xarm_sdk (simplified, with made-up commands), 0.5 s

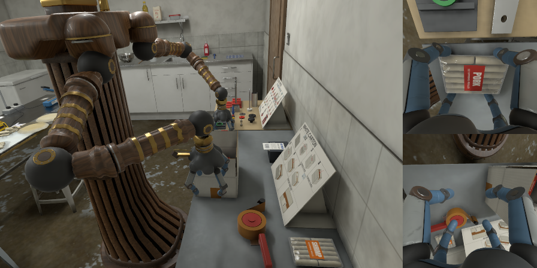R 484 -325 962, 0 26 -97, 70 69 18, 104, tips 0 -62 179, 62 0 179, 0 62 179, -62 0 179. L 453 474 778, 0 0 -100, 70 72 -1, 142, tips 0 83 180, 78 10 178, -8 -79 179, -81 -9 178. Base. Camera 629 -1102 1544, -18 88 -43, 98 17 -7
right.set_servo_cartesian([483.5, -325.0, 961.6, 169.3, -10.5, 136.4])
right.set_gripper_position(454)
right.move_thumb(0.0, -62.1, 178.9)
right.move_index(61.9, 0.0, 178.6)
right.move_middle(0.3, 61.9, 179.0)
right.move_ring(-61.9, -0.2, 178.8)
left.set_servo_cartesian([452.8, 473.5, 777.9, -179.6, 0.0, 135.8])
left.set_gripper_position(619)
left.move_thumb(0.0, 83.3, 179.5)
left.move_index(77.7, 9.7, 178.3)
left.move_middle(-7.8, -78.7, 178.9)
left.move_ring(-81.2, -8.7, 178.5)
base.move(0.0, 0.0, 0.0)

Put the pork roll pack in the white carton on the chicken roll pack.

right.set_servo_cartesian([484.0, -324.4, 961.7, 169.3, -10.5, 136.4])
right.move_thumb(0.0, -61.9, 178.8)
right.move_index(61.7, 0.0, 178.7)
right.move_middle(0.3, 61.9, 178.9)
right.move_ring(-61.7, -0.2, 178.7)
left.set_servo_cartesian([452.5, 471.7, 816.5, -179.9, -0.2, 135.7])
left.set_gripper_position(554)
left.move_thumb(0.0, 54.7, 177.2)
left.move_index(33.8, -12.7, 170.3)
left.move_middle(10.2, -35.7, 171.9)
left.move_ring(-35.3, 14.9, 170.7)
base.move(0.1, 0.0, 0.0)
